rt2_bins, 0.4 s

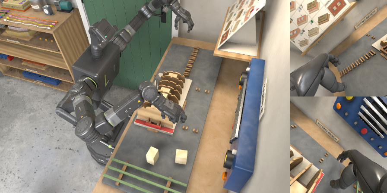R 582 -223 175, 0 1 -100, 99 12 0, 68, tips 15 5 125, 24 88 126, 6 89 126, -10 41 66, -21 39 60. L 452 400 242, -2 3 -100, -100 0 2, 62, tips 15 -8 124, 24 -85 126, 7 -85 126, -10 -40 66, -21 -39 59. Base. Camera 755 -819 1071, -30 58 -76, 92 37 -8

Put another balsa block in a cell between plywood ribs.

0 166 73 103 126 128 137 74 128 128 128 128 128 128 128 128 128 128 128 128 128 128 128 128 128 128 128 128 128 89 128 128 128 128 128 128 128 128 128 128 128 128 128 128 128 128 128 128
